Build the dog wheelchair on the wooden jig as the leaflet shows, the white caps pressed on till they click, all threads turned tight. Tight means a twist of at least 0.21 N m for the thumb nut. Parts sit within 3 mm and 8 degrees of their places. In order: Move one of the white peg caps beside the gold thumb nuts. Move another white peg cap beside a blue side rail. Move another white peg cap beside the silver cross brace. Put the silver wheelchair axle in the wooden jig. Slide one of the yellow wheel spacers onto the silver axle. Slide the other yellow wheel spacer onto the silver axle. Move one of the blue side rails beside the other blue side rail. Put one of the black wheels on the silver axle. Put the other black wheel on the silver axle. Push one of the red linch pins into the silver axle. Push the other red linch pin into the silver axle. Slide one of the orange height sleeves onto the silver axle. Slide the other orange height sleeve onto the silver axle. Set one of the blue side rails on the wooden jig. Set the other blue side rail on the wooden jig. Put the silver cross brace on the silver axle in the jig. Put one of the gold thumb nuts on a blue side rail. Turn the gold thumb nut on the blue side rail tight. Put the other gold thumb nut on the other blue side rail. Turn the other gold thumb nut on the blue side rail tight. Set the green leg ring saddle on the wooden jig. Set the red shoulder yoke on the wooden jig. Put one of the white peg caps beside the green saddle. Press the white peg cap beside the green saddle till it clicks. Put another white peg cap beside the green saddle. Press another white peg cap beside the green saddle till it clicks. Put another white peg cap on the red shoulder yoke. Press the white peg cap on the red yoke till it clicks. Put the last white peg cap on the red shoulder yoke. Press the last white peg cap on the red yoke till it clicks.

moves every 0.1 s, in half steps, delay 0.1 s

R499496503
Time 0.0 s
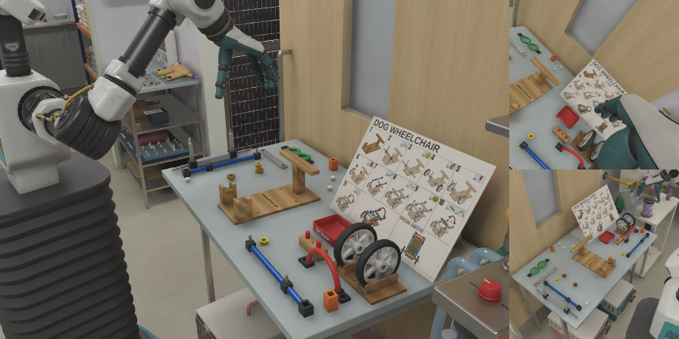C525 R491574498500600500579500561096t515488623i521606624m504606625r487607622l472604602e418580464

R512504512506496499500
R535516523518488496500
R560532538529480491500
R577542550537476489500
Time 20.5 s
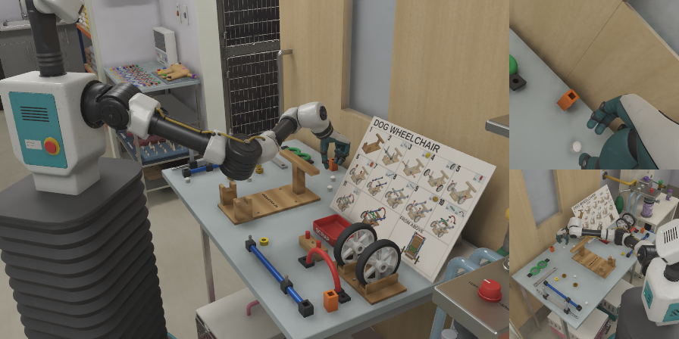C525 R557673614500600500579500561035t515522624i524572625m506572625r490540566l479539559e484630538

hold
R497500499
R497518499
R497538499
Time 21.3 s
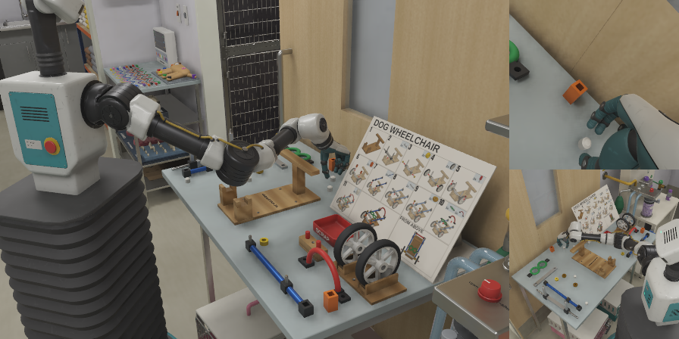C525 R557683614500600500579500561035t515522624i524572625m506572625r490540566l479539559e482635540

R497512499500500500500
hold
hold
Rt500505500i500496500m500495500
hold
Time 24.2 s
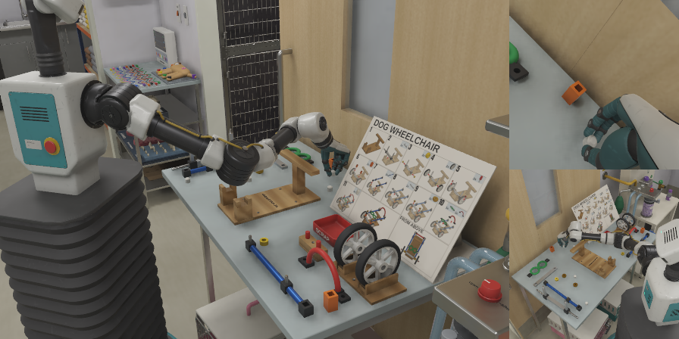C525 R557680614500600500579500561009t515534624i523557625m506557625r490540558l479540552e482635540

R487490506496502500500
R471478518491502500500
R450464535482504500500r499502499l500501499
R433452550476506500500
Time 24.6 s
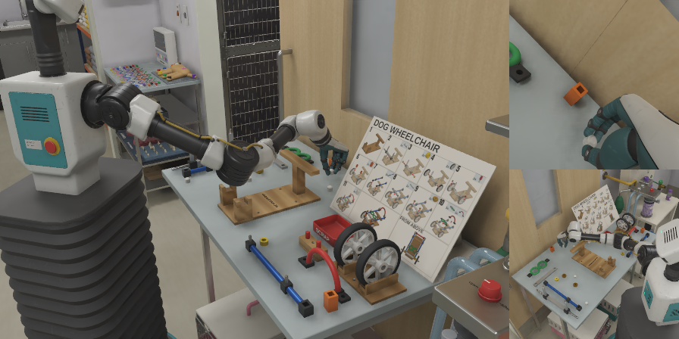C525 R555679615500600497579501561009t515534624i523557625m506557625r490541556l479541551e481636541

R422448559473508499500t500512496i499495498m499493497
R416450562473508499500t500513496i499494498
R412456562474508501500
R407460562476508500500
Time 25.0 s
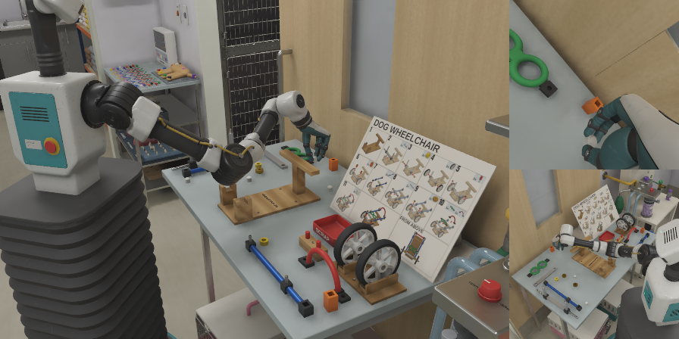C525 R541670625500598481582511556008t515534624i523557625m506557625r490543556l478542551e475645559

R404470559480506500500
R400480556487504500500
R397492549
R398502542500500500500
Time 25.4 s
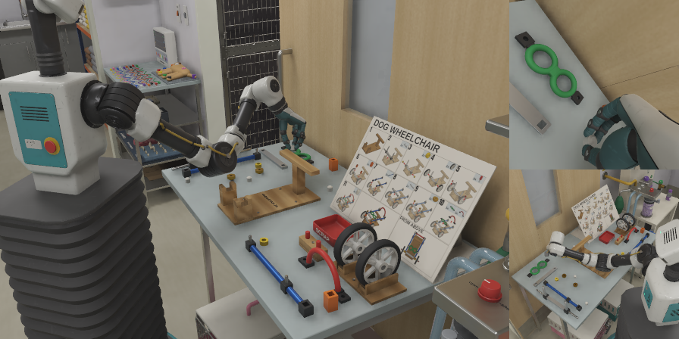C525 R522664637499595468585518550008t515534624i523557625m506557625r490543556l478542551e462650582

R396512532507496501500
R393520522514494502500
R393526508522494500500
R394530500529492500500
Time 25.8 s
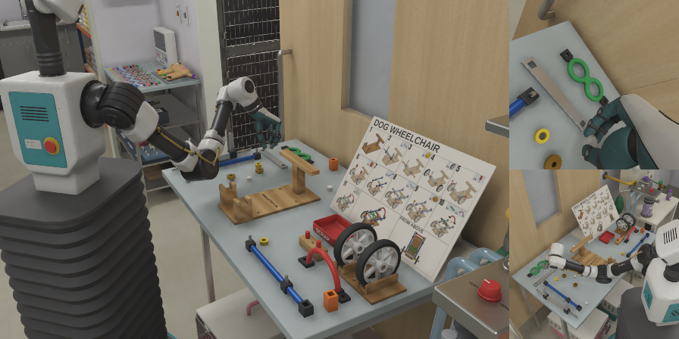C525 R502667644500596472584516553008t515534624i523557625m506557625r490543556l478542551e448658586

R396530490531490501500
R397530484534488502500
R420532485529492502500
R458536491
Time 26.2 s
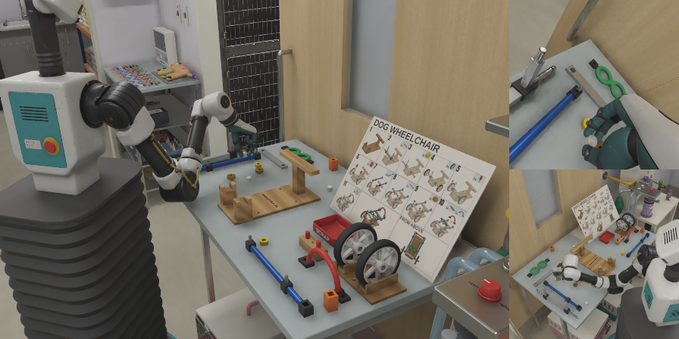C525 R479674643501600496579502561008t515534624i523557625m506557625r490543556l478542551e429673571

R488538499
R501536502
R500532500t499512496m500492497
R497524499
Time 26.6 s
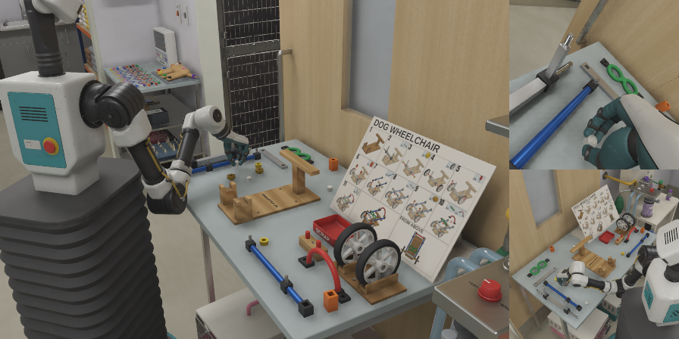C525 R476681643500600500579500561008t515534624i523557625m506557625r490543556l478542551e426675567

R497514499
R497504499
hold
hold
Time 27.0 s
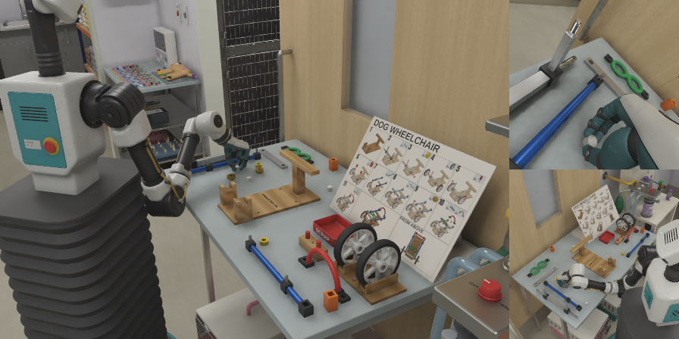C525 R476685643500600500579500561008t514534624i523557625m506557626r490543556l478542551e425675565

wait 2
Rt500509497i499496499m500494497
Rt500503499i500499499m500498499
Rt500499500i500501500m500501500
Rt500497500i500503500m500503500
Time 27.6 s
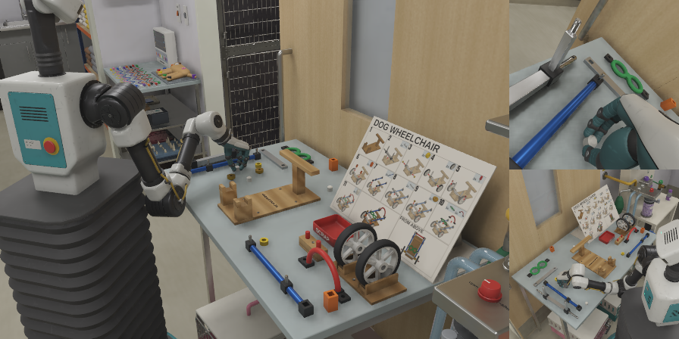C525 R476685643500600500579500561009t514533624i523557625m506557626r490543556l478542551e425675565

Rt500495500i500505500m500505500
Rt500492500i500510500m500511499r500498504l500499504
Rt501495500i500508500m500508499r500499504l500499503
Rt501498500m500505500r500498507l501498506
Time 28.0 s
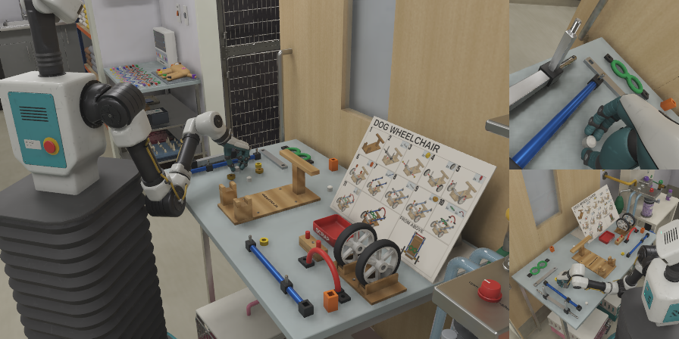C525 R476685643500600500579500561019t514528624i524562625m506563625r490542557l478541551e425675565

R498494501l500500503
R497478499r500500504l500500503
R497460499m500499500r500500502l500500502
R497448499r500500502
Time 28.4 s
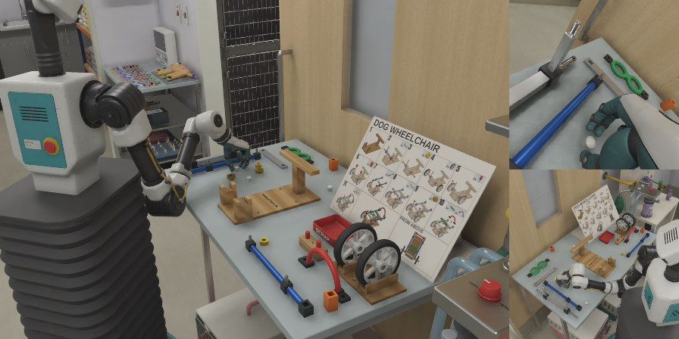C525 R476683643500600500579500561027t515526624i524567625m506568625r490541564l478540557e426675567

R497450499
R498466501r500500502l501500501
hold
R497496499
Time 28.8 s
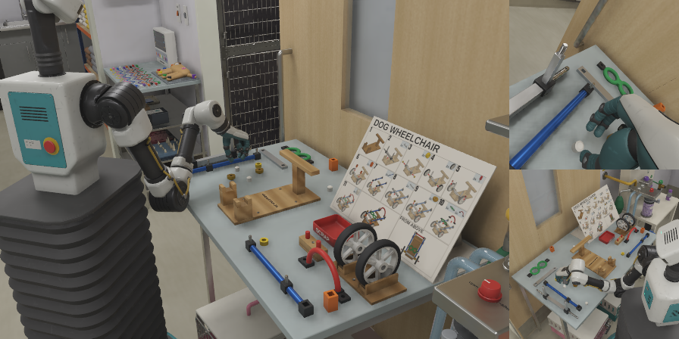C525 R476675643500600500579500561026t515526624i524567625m506567625r490541566l478540559e428673570

Rl500499501
hold
R497492499
R497480499e505484496
R498462501e504464494
R498446501502500499500e504448494
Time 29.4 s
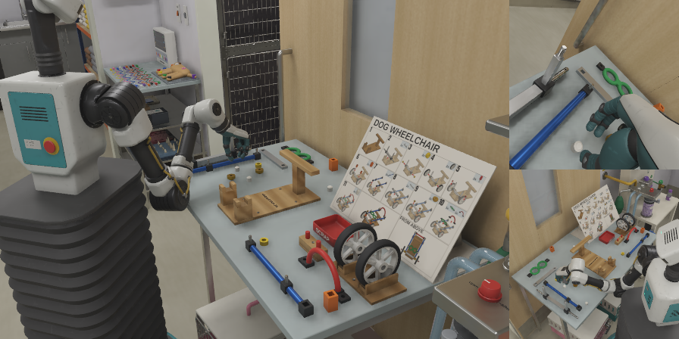C525 R476674643500600500579500561026t515526624i524567625m506567625r490541566l478539560e428673570

R497440499e505446497
R496444497e504450498
R497448499e504452498
R498456501e502454495
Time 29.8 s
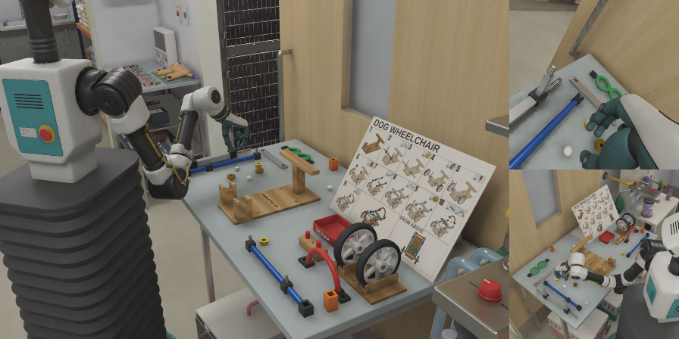C525 R476663643500600501579499561026t515526624i524567625m506567625r490541566l478539560e428662571

R498458501e501454493
R497456499e501454493
R497458499e501454493
R497466499e499456489
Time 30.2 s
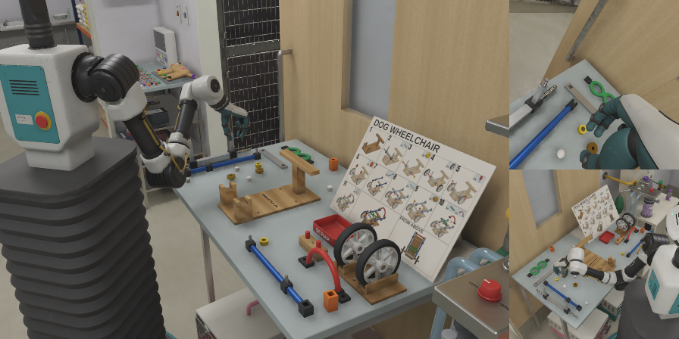C525 R476654643500600500579499561026t515526624i524567625m506567625r490541566l478539560e428653570

Re499472489
hold
hold
hold
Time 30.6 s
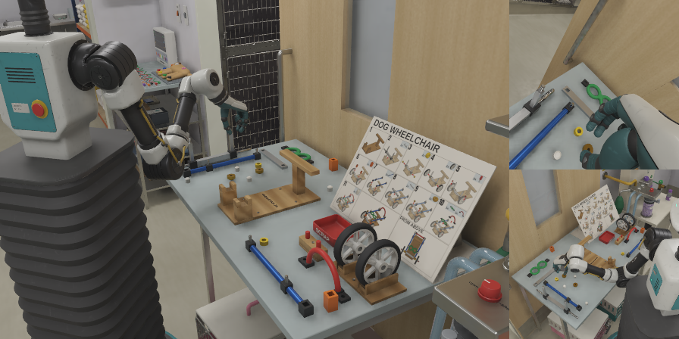C525 R476650643500600500579500561026t515526624i524567625m506567625r490541566l478539560e427647569

hold
hold
R508494521504500498500t500496500i500504500m500505500
R524496542510500498500
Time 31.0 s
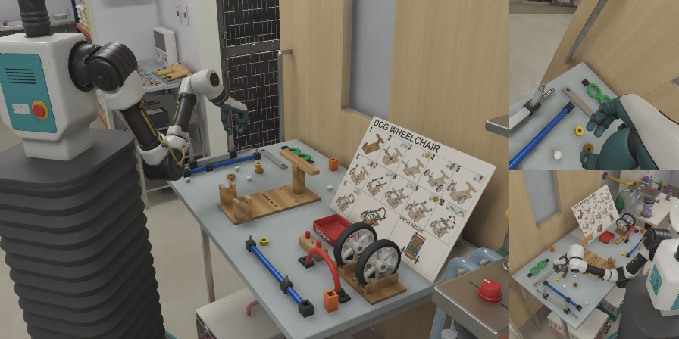C525 R476651643500600500579500561026t515526624i524567625m506567625r490541566l478539560e427647569

R558500543514498496500t500496500
R591502528515500495500
R613500500514500496500
R614494475510500498500
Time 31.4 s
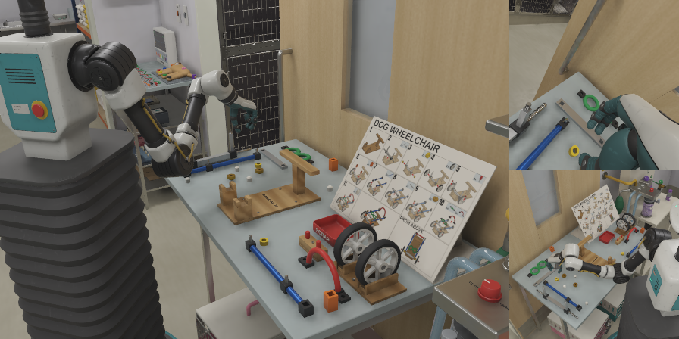C525 R487651651503600508579493561035t515522624i524571625m506572625r490541566l478539560e436644569

R610490457505500497500
R607490449
R602490445504500498500
R601494439
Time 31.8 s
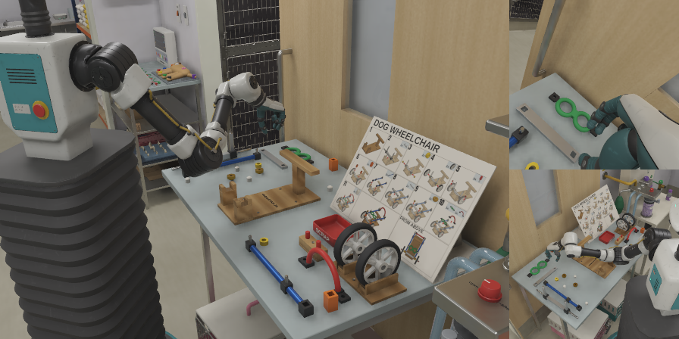C525 R513651643504599512579490561035t515522624i524571625m506572625r490541566l478539560e462633551

R599498433
R597502430497500499500
R592510428
R587518426496500500500
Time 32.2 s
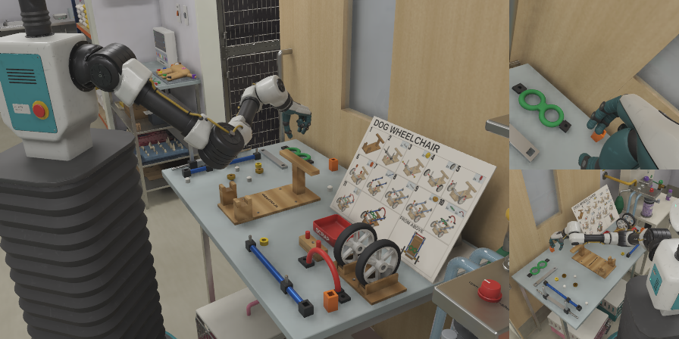C525 R531651631504599513579489561035t515522624i524571625m506572625r490541566l478539560e473621539

R578532421496500502500
R570540418495500503500
R555554416492500502500
R538562418489500501500
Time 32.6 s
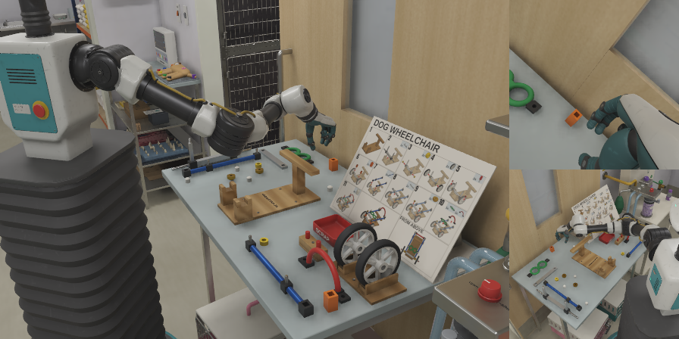C525 R548658615502600510578492561035t515522624i524571625m506572625r490541566l478539560e480609529

R518560425488500503500
R502546439490500502500
R495528456492500502500
R491514471494500501500
